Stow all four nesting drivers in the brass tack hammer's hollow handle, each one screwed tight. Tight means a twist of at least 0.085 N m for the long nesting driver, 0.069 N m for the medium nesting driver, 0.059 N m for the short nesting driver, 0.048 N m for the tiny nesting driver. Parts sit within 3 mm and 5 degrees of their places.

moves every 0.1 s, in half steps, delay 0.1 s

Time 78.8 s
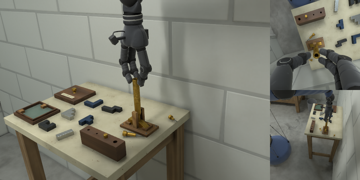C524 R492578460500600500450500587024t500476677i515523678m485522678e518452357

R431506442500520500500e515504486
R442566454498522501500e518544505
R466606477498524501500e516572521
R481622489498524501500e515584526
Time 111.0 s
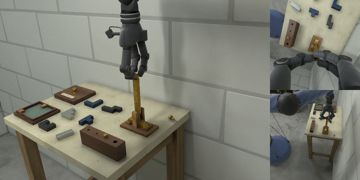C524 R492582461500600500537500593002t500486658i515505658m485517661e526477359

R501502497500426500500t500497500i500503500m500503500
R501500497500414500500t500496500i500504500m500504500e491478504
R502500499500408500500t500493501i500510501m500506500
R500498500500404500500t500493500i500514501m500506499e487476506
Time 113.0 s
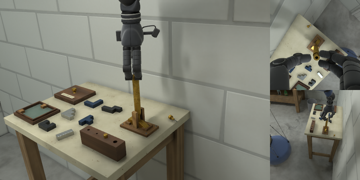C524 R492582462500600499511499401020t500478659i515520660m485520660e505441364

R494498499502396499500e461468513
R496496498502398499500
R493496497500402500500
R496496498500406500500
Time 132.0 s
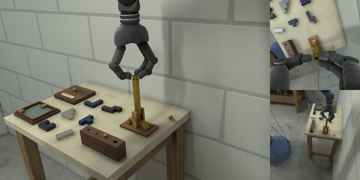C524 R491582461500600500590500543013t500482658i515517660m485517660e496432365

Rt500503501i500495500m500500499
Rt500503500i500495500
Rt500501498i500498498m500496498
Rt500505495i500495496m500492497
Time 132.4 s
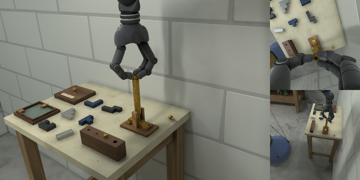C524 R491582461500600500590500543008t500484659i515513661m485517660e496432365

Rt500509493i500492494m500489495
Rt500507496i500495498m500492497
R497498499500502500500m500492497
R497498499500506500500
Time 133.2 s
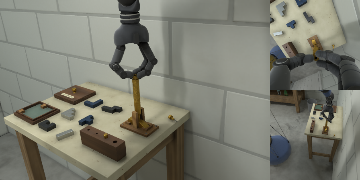C524 R492582461500600500596500527004t500486658i515510659m485515661e498434365

R497500502500598500500t500509495i500494498m500489494
R499500503500604500500t500510494i500494497m500488493
R499500503500606500500t500511494i500493497m500487493
R498500501500604500500
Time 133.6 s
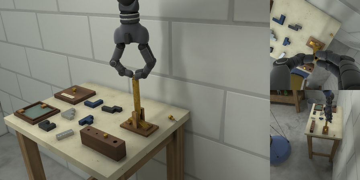C524 R492582462500600500589500455004t500486658i515510659m485515661e507443363

R498500501500602500500e529544500
R498500501500602500500
R498500501500602500500
R500500500500602500500e525546498
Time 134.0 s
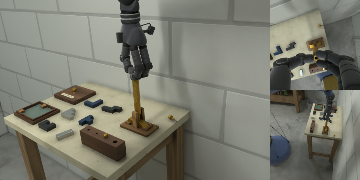C524 R492582462500600500540500408004t500486658i515510659m485515661e512449362

R500502500500602500500
R499500498500602500500e522542500
R499502498500602500500
R499502498500600500500
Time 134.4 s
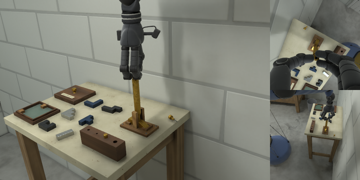C524 R493582462500600500455500411004t500486658i515509659m485515661e519459361

R499502498500596500500e514538500
R499502498500596500500i500495498m500486492
R496502498500596500500
R496502498498596501500e511536502
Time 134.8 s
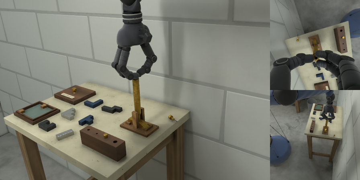C524 R493582461500600500406500466004t500486658i515509659m485515661e523467359

R497502495498596501500
R495502496500596500500
R496502498500596500500e508532502
R496502498498598501500
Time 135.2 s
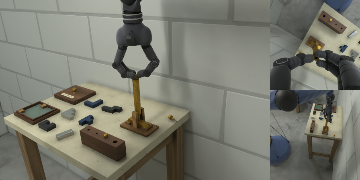C524 R493582461500600501408499538004t500486658i515509659m485515661e525473359

R493502497498598501500
R493502497499596498500e505530504
R494502499499594498500
R494502499498592501500
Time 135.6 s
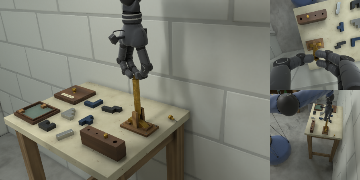C524 R493582460500600500458500591004t500486658i515509659m485515661e527479359

R496502498500568500500
R496502498500530500500i500495499m500485491e499508503
hold
hold
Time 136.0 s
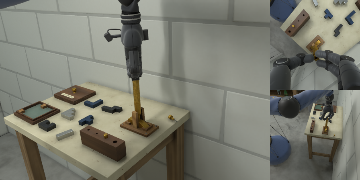C524 R492582460500600500497500600004t500486658i515509659m485515661e527480359

R497498499500500500500
hold
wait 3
R497500499500494500500t500506497i500498500m500491495e497494502
R499502498500484500500t500501500i500499500m500499500e495488503
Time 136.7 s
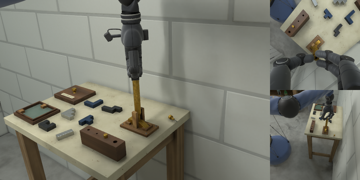C524 R492582460500600501497499600004t500486658i515509659m485515661e527479359

R499502498500454500500t500499500i500501500m500501500
R500502500500420500500t500497500i500503500m500503500
R500502500499406498500t500496500i500504500m500504500e491478504
R500500500499404498500t500493501i500510501m500507500
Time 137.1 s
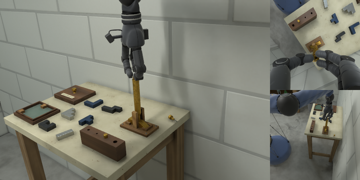C524 R493582460500600500455499589008t500484658i515511659m485516661e526475359

R501498502500404500500t500494500i500510501m500506499
R498496501500406500500t500497500m500502499e489476505
R498496501500406500500i500503501
R497494502502406499500i500500501
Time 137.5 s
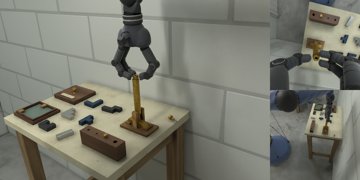C524 R493583461500600500407500536021t500478658i515521660m485522660e524469359

R497498502502406499500i500499500m500499500e485476507
R497496502500404500500
R497496502500402500500
R495496503502402499500e480472510
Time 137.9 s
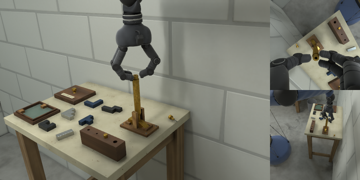C524 R493583461499600500407499463021t500478658i515521660m485521660e520462360

R497496502502402499500
R496496501500402500500
R494498502500402500500e477470508
R494498502502402499500
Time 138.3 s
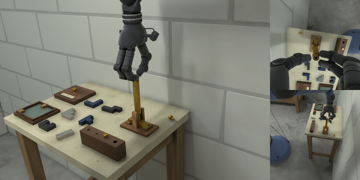C524 R493583462499600499459499409020t500478658i515521660m485521660e515454362

R494496499502402499500
R493496497502402499500
R494496499502400499500e469466511
R494496499500398500500
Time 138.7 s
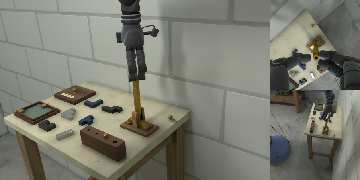C524 R492583462500600500534500406020t500478658i515521660m485521660e509446363

R494496499500398500500
R495496496500400500500
R497496495502434499500
R499496498502476499500
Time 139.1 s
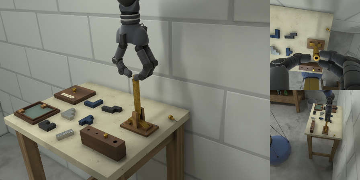C524 R491583462500600500589500454020t500478658i515521660m485521660e503439364

R499498498500496500500
hold
Rt500502500i500497500m500497500
R498498501t500505500i500495500m500495500
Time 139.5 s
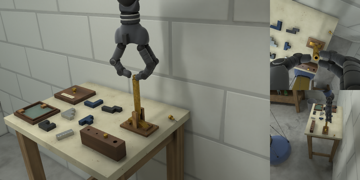C524 R492583461500600500591500459020t500478658i515521660m485521660e503439364

R498496501i500495500m500495500e506516506
R498496501t500504500i500495500m500495500e508516505
Rt500503500i500495500m500495500
Rt500503500i500495500m500500499
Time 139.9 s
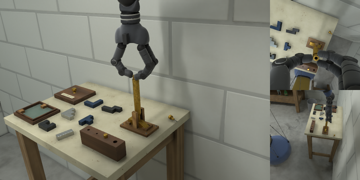C524 R492583462500600500591500459010t500483659i515515660m485515661e504440364

Rt500498500i500495500m500500499
Rt500501499i500499499m500497499
Rt500505496i500497497m500493497
Rt500509495i500495496m500491496
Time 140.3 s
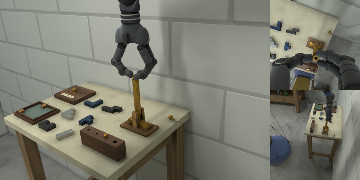C524 R492582462500600500591500459008t500483658i515512660m485515660e504440364

hold
R497498499500504500500t500507497i500496499m500491496
R497498499500508500500
R497498499500520500500t500507496i500496499m500490495
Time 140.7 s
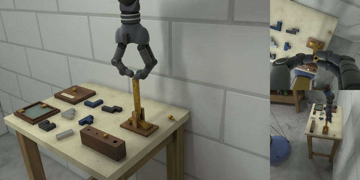C524 R492582462500600500590500457005t500485658i515510659m485515661e504440364

R498498501500536500500t500508496i500495498m500488495
R498498501500560500500t500510495m500487494
R498498501500586500500t500510494i500494497m500487493
R499500503500598500500t500511494m500486493
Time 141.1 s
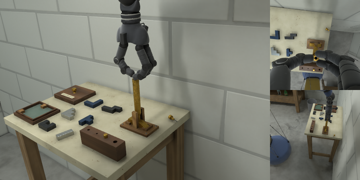C524 R492582462500600500568500427004t500485658i515509659m485515661e509446363

R499500503500600500500e526542500
R498500501500600500500
R498500501500600500500
R500500500500600500500i500495499m500485492
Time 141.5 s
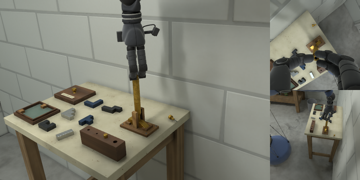C524 R493582462499600500498500400004t500486658i515508658m485515661e515454362

R501502497499600498500e519540500
R501502497499600498500
R497502499500600500500
R499502498500600500500e517540501
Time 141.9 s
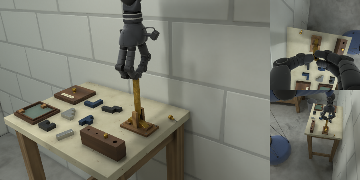C524 R493582462500600500429500430003t500485658i515508658m485515662e520462360

R499502498500598500500t500511493i500497500m500484491
R497502499499596498500
R498502497499594498500e508534505
R498502497500594500500
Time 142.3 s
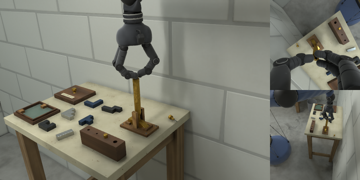C524 R493582461500600500400500498003t500485658i515508658m485515662e523468360

R496502498500596500500
R496502498500596500500e508532502
R496502498500596500500
R496502498500592500500e499510506
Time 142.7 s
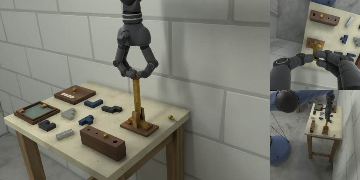C524 R493582461500600501424499565003t500485658i515508658m485515662e526475359

R496502498498584501500e485470507
R496502498498574501500e476450511
R496502498500562500500i500498501m500484490e481460508
R496502498500550500500
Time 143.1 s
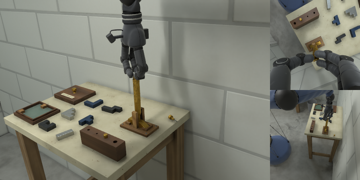C524 R493582461500600500476500597003t500485658i515508658m485515662e523466359

R499502498500538500500e501508502
R499502498500526500500
R499502498500512500500
hold
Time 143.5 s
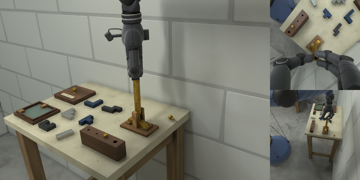C524 R493582461500600501502499600003t500486658i515508658m485515662e523466359

hold
R496502498499532498500e489492509
R496502498498560501500e491494508
R497502499500556500500i500499502m500484489
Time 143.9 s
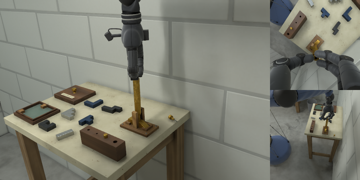C524 R492582461500600500519500598003t500485658i515507658m485515662e522464359

R499502498500540500500
R499502498500522500500
hold
Ri500500502m500483488
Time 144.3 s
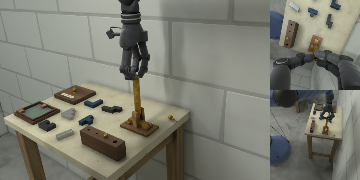C524 R492582461500600501543499590003t500485658i515507658m485515662e523466359

hold
R497498499
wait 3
R497496499
hold
Ri500501503
hold
Rm500484491
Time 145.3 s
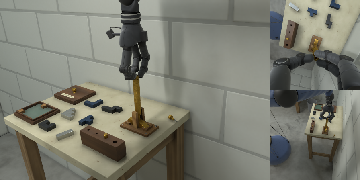C524 R492582461500600501542499591003t500486658i515507659m485515662e523466359

R497498499t500505497i500500501m500491495
R498502497t500499500i500500499m500500499
Rt500498500i500502500m500502500
R499502498t500497500i500503500m500503500
Rt500496500i500505501m500505500
Rt500493500i500512501m500508499
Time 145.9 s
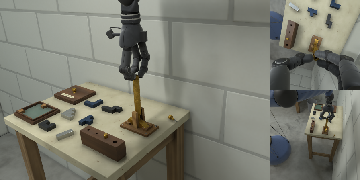C524 R492582461500600501543499590007t500483658i515508658m485516661e523466359

Rt500495500i500515502m500508499
Ri500515503m500504499
Ri500506501m500499499
Ri500500501m500498500
